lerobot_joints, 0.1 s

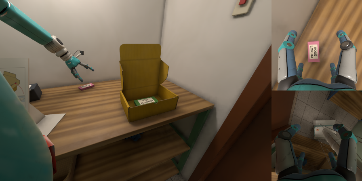R joints 70 70 -79 141 -94 83 131, 266 -252 995, -10 -6 -99, -70 72 3, 109, tips 0 -61 123, 61 0 123, 0 62 123, -62 0 123. L joints 36 103 -85 68 164 -34 70, 351 761 966, 52 1 -86, 62 -70 37, 126, tips 0 71 123, 71 0 123, 0 -70 123, -71 0 123. Torso joints 532. Base. Head 43 27. Camera 143 63 1155, 65 61 -46, 68 -73 0
{"right_j1.pos": 70.3, "right_j2.pos": 70.0, "right_j3.pos": -78.5, "right_j4.pos": 141.0, "right_j5.pos": -94.5, "right_j6.pos": 83.0, "right_j7.pos": 131.2, "right_grip.pos": 87, "right_thumb_x.pos": 0.0, "right_thumb_y.pos": -61.3, "right_thumb_z.pos": 122.6, "right_index_x.pos": 61.4, "right_index_y.pos": 0.0, "right_index_z.pos": 123.2, "right_middle_x.pos": 0.0, "right_middle_y.pos": 61.5, "right_middle_z.pos": 123.1, "right_ring_x.pos": -62.0, "right_ring_y.pos": 0.0, "right_ring_z.pos": 123.2, "left_j1.pos": 36.0, "left_j2.pos": 103.0, "left_j3.pos": -84.5, "left_j4.pos": 67.7, "left_j5.pos": 164.1, "left_j6.pos": -33.6, "left_j7.pos": 70.1, "left_grip.pos": 100, "left_thumb_x.pos": 0.0, "left_thumb_y.pos": 70.7, "left_thumb_z.pos": 122.9, "left_index_x.pos": 70.7, "left_index_y.pos": 0.0, "left_index_z.pos": 123.5, "left_middle_x.pos": 0.0, "left_middle_y.pos": -70.3, "left_middle_z.pos": 123.1, "left_ring_x.pos": -70.5, "left_ring_y.pos": 0.0, "left_ring_z.pos": 123.4, "t1.pos": 531.5, "forward.pos": 0.0, "left.pos": 0.0, "turn_left.pos": 0.0, "pan.pos": 43.1, "tilt.pos": 27.3}

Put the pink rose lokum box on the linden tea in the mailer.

{"right_j1.pos": 70.2, "right_j2.pos": 69.9, "right_j3.pos": -78.6, "right_j4.pos": 141.0, "right_j5.pos": -94.6, "right_j6.pos": 83.0, "right_j7.pos": 131.2, "right_grip.pos": 87, "right_thumb_x.pos": 0.0, "right_thumb_y.pos": -61.4, "right_thumb_z.pos": 122.6, "right_index_x.pos": 61.5, "right_index_y.pos": 0.0, "right_index_z.pos": 123.0, "right_middle_x.pos": 0.0, "right_middle_y.pos": 61.3, "right_middle_z.pos": 123.2, "right_ring_x.pos": -62.0, "right_ring_y.pos": 0.0, "right_ring_z.pos": 122.7, "left_j1.pos": 17.4, "left_j2.pos": 101.7, "left_j3.pos": -64.7, "left_j4.pos": 66.4, "left_j5.pos": 164.4, "left_j6.pos": -32.5, "left_j7.pos": 70.0, "left_grip.pos": 100, "left_thumb_x.pos": 0.0, "left_thumb_y.pos": 71.4, "left_thumb_z.pos": 122.9, "left_index_x.pos": 70.6, "left_index_y.pos": 0.0, "left_index_z.pos": 123.5, "left_middle_x.pos": 0.0, "left_middle_y.pos": -70.4, "left_middle_z.pos": 123.7, "left_ring_x.pos": -70.2, "left_ring_y.pos": 0.0, "left_ring_z.pos": 122.7, "t1.pos": 532.2, "forward.pos": 0.0, "left.pos": 0.0, "turn_left.pos": 0.0, "pan.pos": 43.0, "tilt.pos": 27.3}
